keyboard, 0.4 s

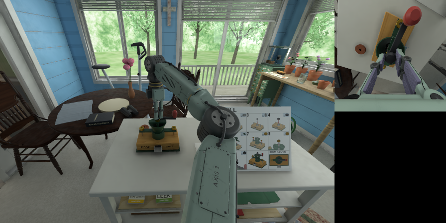R -51 347 581, 0 100 0, 40 0 -92, 27. Base. Camera 551, 0 50 87, 100 0 0

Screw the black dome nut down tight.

> w1 e47 x27
